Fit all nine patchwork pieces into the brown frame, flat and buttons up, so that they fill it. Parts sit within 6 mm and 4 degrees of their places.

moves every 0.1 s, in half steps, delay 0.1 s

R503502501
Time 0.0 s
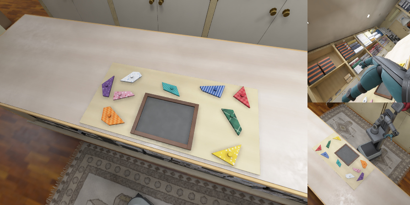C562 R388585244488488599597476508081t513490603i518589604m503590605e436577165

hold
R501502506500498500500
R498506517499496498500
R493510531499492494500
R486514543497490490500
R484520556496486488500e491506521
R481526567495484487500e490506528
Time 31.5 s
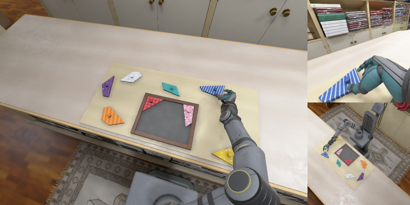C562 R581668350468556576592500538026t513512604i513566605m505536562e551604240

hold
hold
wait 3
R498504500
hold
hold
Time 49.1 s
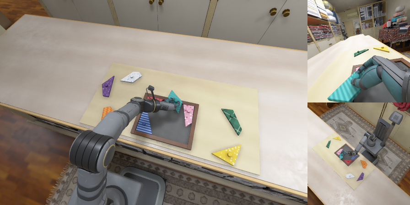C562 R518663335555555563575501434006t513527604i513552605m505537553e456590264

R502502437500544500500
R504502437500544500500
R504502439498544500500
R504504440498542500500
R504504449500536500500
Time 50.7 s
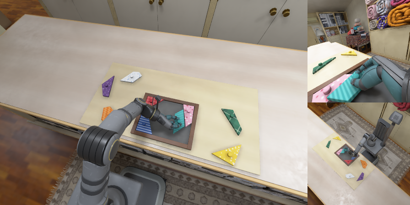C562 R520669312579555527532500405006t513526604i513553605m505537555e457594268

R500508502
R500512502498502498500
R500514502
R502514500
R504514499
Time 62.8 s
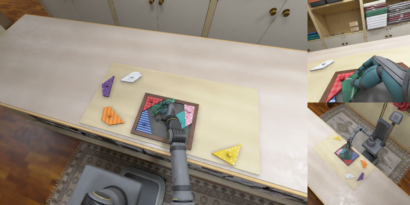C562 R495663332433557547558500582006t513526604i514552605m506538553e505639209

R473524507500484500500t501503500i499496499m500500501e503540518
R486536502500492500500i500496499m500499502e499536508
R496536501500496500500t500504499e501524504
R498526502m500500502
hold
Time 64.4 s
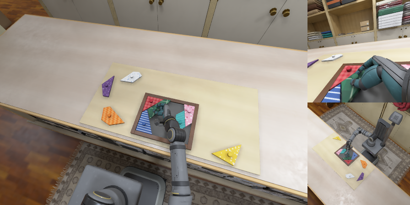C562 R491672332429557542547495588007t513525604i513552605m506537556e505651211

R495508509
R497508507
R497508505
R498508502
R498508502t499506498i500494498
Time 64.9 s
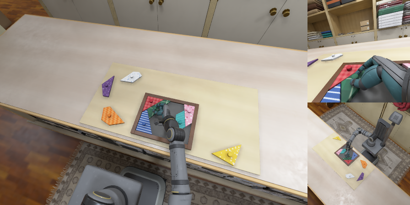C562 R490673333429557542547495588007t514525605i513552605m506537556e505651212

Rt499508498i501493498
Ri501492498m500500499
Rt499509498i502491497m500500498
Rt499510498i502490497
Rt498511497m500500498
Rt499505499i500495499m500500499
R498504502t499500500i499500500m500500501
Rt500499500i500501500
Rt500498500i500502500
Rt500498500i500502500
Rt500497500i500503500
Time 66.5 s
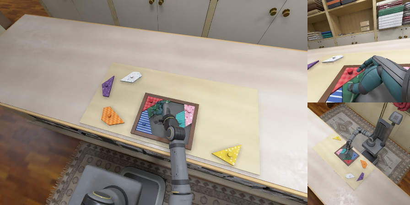C562 R490667334429557542547495588028t513510604i512566605m505536560e505647213

R441486538m500500502e507472539
R421500552498496502500e509458553
R408506558498496500500t500501500e505442568
R403506563498496500500e499434581
R401506563498496500500
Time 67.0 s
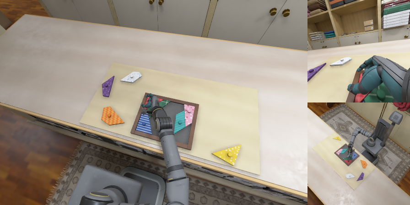C562 R472666345427557539545496589027t513512604i512566605m505536562e507637225

R401506563498496502500
R401506563498496502500
R399508561498496502500
R401508561498496500500
R403502563498496500500
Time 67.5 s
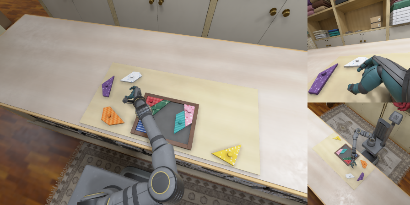C562 R449668359425556534541499591027t513512604i512566605m505536562e495613250

R407496564500496500500
R410500559
R419504552498498500500
R436502541498498500500
R458504527
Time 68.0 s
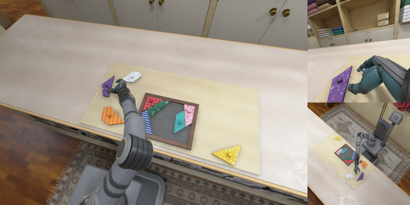C562 R429667372424556532539500592027t513512604i512566605m505536562e477606267

R476504514
R489502506
hold
hold
hold
R485512507t500505500i500495500
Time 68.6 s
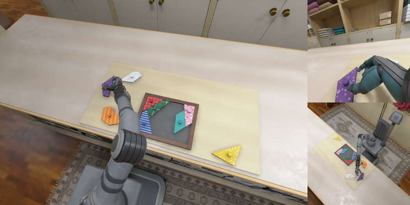C562 R426667374424556532538500592027t513512604i512566605m505536562e474606269

R466522514
R453530520t500505500i500494500
R455532520t500504500i500494500
R466530514t500504500i500494500
R479524510t500504500i500494500
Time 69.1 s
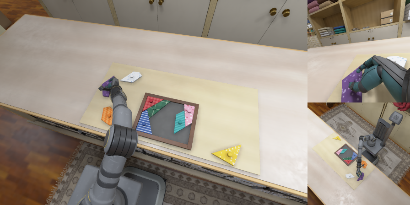C562 R418672377424556531538500592017t513518604i513559606m505536562e465607276

R490514504t500504500i500494500
Rt500504500i501494500
Rt500504500i501494500
Rt500504500i501494500
Rt500504500i501494500
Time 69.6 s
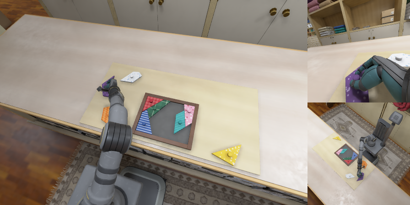C562 R416675378424556532538500592008t513523605i513551606m505536562e463607277

Rt500502500i500496499
Rt500506498i501493497m500500499
Rt500510497i501490496m500500497
hold
R502498500t501511497i502489496m500500497
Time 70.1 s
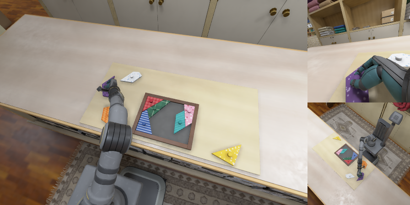C562 R416675378424557532538500592005t513525604i513548605m505536561e463607277

R502482500m500500497
R504464497
R511448492m500500497
R521442482
R543456465
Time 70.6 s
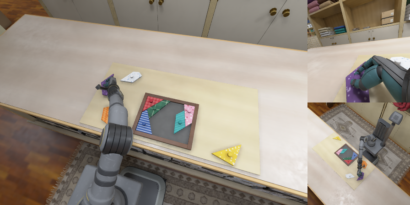C562 R417668378424556532538500592005t513525604i514548605m505537556e466604273

R564476447m500500498
R582494434t502511497m500500498e568482434
R589500426500500500500e575490425
R592504422m500501498e585506415
R592508420498502500500e603540402
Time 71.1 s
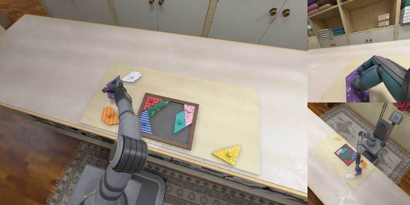C562 R433663364424557532539500592005t513525604i514548605m505537554e481600258

R592508422
R594502422500502500500
R597496423
R596498421e567632375
R594500422500500500500e539616380
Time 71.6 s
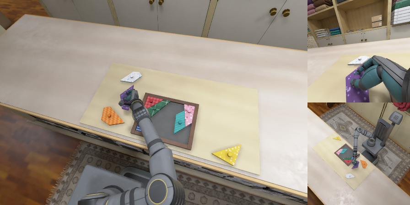C562 R455663346425557533541500591005t513525604i514548605m505538553e504623231

R595502424e517598392
R595502424500500500500e500580403
R593504424500500500500e491570410
R591504424e483564422
R588504429e480550430
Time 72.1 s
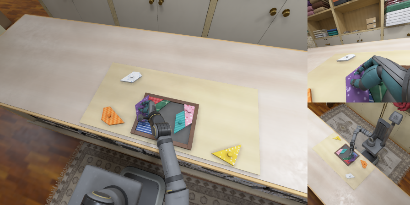C562 R477663329426557534542500591005t513525604i514548605m505538553e505642208

R575506439500500500500e481536446
R561508451e483530460
R539518469e488524476
R524534484498500500500e491522485
R509538494
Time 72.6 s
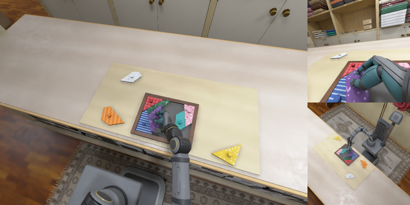C562 R491665317426557535542499591005t513525604i514548605m505538553e501649199

R502530500
hold
hold
hold
hold
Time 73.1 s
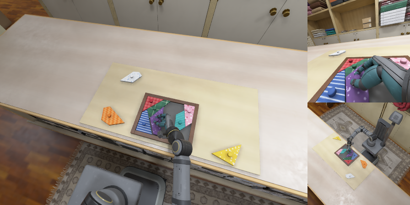C562 R492669316426558534542500591005t513525604i514548605m505538553e501651199

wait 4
R498504502498500498500
R498506502496498499500
R498508502494498499500
R500510502t503512497
R500512502
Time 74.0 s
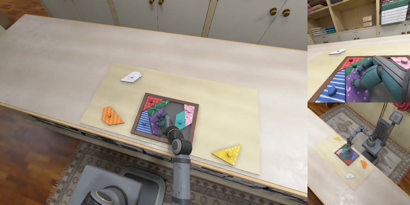C562 R492670316426559532541502591005t514525604i514548605m505538553e501650200

R500514502
R498512500
R492510501
R490508502500498500500
R490508504500494500500
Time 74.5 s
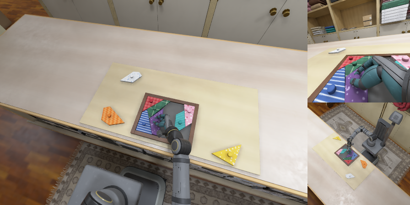C562 R491672316426559532541502591005t515526604i514548605m505538553e501650200

R494506503500494500500
hold
R498506500
R498508500500502500500t501511497i501489496
hold
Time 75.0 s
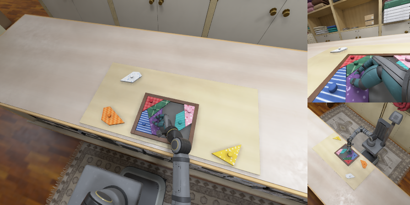C562 R490673317425559530539502592004t515526604i514548605m505538553e501651201

hold
R498506502
hold
hold
hold
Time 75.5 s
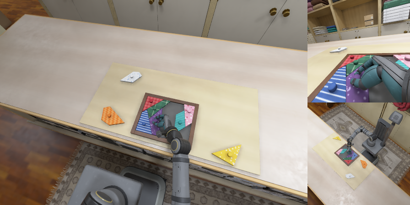C562 R490673317425559531539502592004t514526604i514548605m505538553e501651201

R500504502
R503502504502500502500
R505502505505500503500
R505502505505498503500
R502504502505498503500
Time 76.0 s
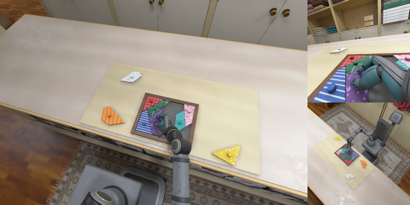C562 R491673317424557532539501592005t514526604i514548605m505538553e501653201

R502506500505500503500
R500506500
R496504501
hold
R496508501t500511497
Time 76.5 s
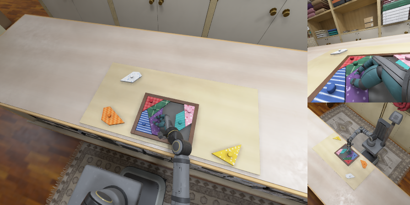C562 R490673317424556533539499592005t514526604i514548605m505538553e500654200

hold
hold
R500502502
hold
hold
R498504500
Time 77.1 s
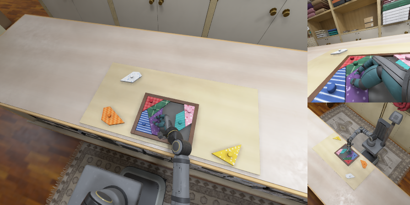C562 R490673317424556533539499592005t514526604i514548606m505538553e501654200

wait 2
Rt500507498i501492498
R498502502t500502499i500498499
Rt500499500i500501500
Rt500499500
Rt500498500i500502500
R500498500t500498500i500502500
R502482500t500494500i499508500m500500502
R502466500t500489500i500513500m500499504
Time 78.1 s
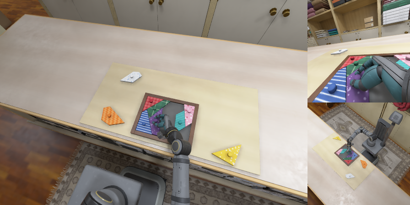C562 R490672317424556533539499592011t513522604i513552606m505538553e501654200

R490460504500496500500t499489500i499514500m500498505
R475464506498490500500t500493500m500499506
R447480513498482498500t500497500m500500505
R422494521499476496500m500501504e513490532
R401504526499472496500e515494544
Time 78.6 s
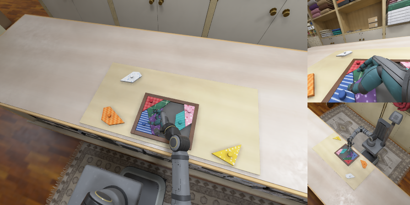C562 R482665318422557525530500595027t513512604i513566606m505536561e503649204

R391508528499470496500e515496556
R389508528497468496500m500500501e515494566
R387508529499468496500e512492575
R387508529499468494500e511490577
R389508528499468494500
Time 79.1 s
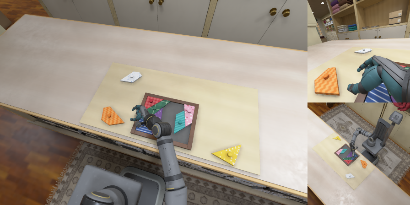C562 R456666324420560504505500600027t513512604i513566606m505537562e506648219

R401508526499472496500
R416506522500476498500
R439506514500482498500
R461504508502488498500
R481504505
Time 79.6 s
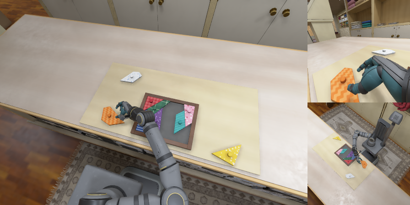C562 R439667328422562489487501599027t513512604i513566606m505537562e506646233

R492502503
hold
R500502500
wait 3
R483512497t499505500i500494500
R467522495e499502506
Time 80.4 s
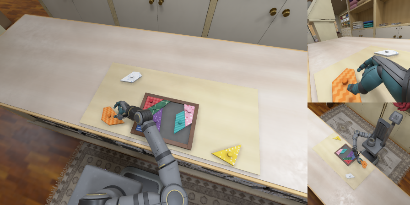C562 R437667328423562489486500599027t513512604i513566606m505537562e506646234

R454530493t500505500i500494500
R456532493t500504500i500493500
R467530495t500504500i500493500
R479524497t500504500i500493500
R490514500t500504500i501493500
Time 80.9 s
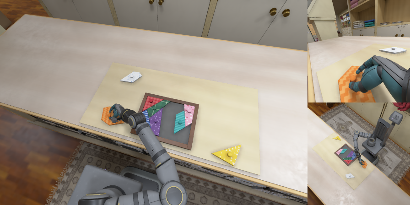C562 R429673327423562489486500599015t513519605i513555606m505537562e505646236

Rt500504500i501493500
Rt500505500i501493500
Rt500505500i500498499
Rt500501500i501495499
Rt500505498i501491497m500500499
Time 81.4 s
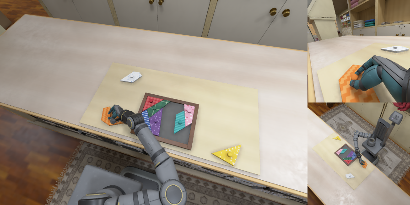C562 R428674327423562489486500599008t513523605i513550606m505537562e505646237

Rt500509497i502487496m500500497
Rt501512497i502486495
Rm500500497
R500500500i502488496m500500497
R500484500
R502464500498502500500
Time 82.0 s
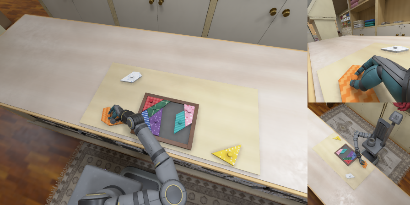C562 R428674327423562489486500599007t513522605i514548606m505537558e505645237

R508446501500506500500m500500497
R518442501500510500500e503466483
R535456500500520500500e503468471
R551478502500530500500m500500498e503464457
R565494501500538500500
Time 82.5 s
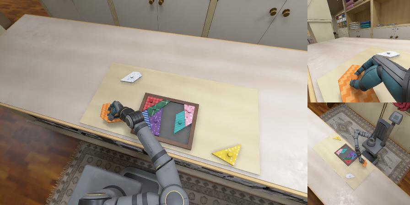C562 R433663327422563498498501600008t513522605i514548606m505537555e506638231

R571500502500542500500
R573502502500544500500
R576504504500546500500
R576504504500546498500
R572504504500544498500
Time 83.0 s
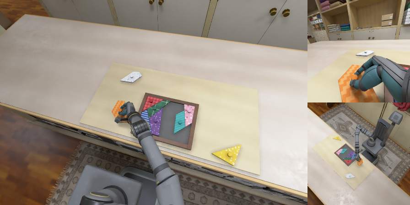C562 R450663329426563525533501594008t513522605i514548606m506537554e503620219

R561504502498538498500
R551504500498532500500e382334532
R545502501500530500500e381366540
R551502504500534500500e389402541
R561502504500540498500
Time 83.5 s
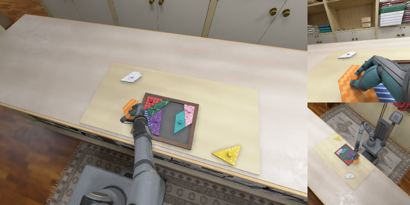C562 R463663330436563544558501582008t513522605i514548606m506537554e481588225

R569502503500542498500
R571500502500544498500
R571502502500546498500
R571502502500546498500
R569502501500546498500
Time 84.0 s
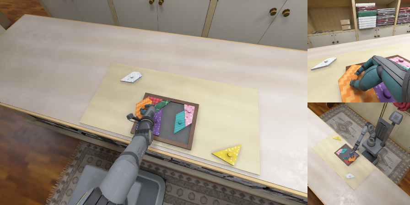C562 R480663331456564563582501557007t513523605i514548606m506537554e465580233

R569502501500546500500
R569502501500546500500
R569504501498546500500
R567502501498546500500
R567502501500548500500
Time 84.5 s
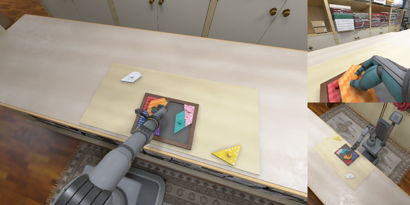C562 R497663331481564574597501525007t513523605i514548606m506537554e460579238

R565502501500546500500
R565504501498546500500
R557506501498540500500
R547508500498532500500
R532518499500522500500
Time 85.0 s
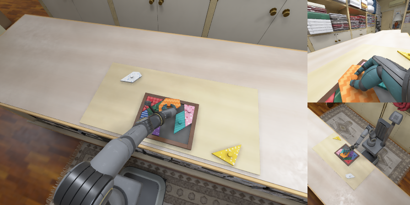C562 R511663331506565576600501492008t513523605i514548606m506537554e461581244

R520532499500514500500
R510538500
R504532501
R502520500
hold
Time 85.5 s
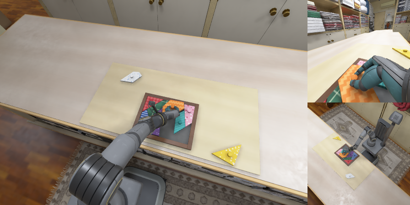C562 R514669331510565575599501486008t513523605i514548606m506537554e465584248

R500504500
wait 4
R502502500500502500500
R500504500502506502500
R500504500502506502500
R500510500
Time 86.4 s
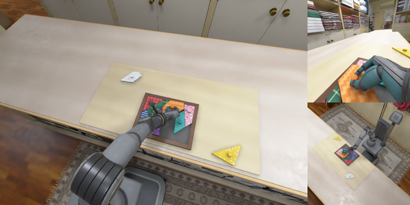C562 R514669331512564576599501484008t513523605i514548606m506537554e465584249

R500512500
R500516500
R500516500
R500514502
R501512504
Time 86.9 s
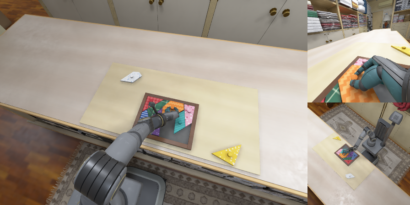C562 R514671331512564576599502483007t514523605i514548606m506537554e466585250

R499512504
R498512502
R500508500500502500500
hold
hold
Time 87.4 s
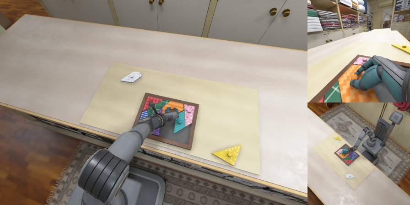C562 R514673332512564576598502482007t513523605i514548606m506537554e467586251

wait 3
R502504500
hold
hold
R502502500t502510497i501490496m500501499
R502500500t501504499i501496499
Rt500499500i500501500m500499500
Ri500501500m500499501
Rt500498500i500502500
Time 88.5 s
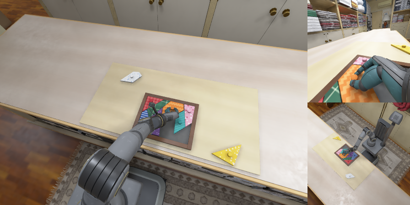C562 R514673331513564576598502482009t513521605i514550606m506537553e467586251

R500498500t500498500i500502500
R500484498t500496500i499505500
R497466496500498500500t500492500i499512499m500500504
R492460503500494500500t500488500i499515499
R486462512502488500500t500492500m500500503
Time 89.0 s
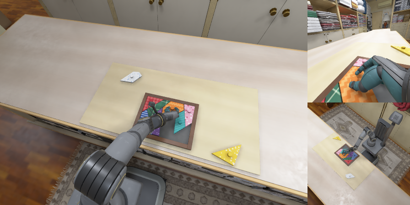C562 R514669331512564576598502483019t513516605i513558606m506537556e463583248

R473478531502478500500t500497500m500500505
R463494545502470500500t500502500
R453504558502462500500m500500504
R450508563504458499500
R446506566504456501500e536518506
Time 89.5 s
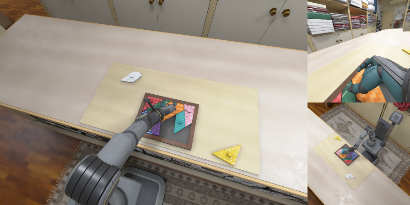C562 R505665340496563578600501504027t513512605i512567605m506537562e464584248

R446506566504456501500
R446506568504456501500
R446506568506456501500
R445506570506456501500
R445506570504456501500
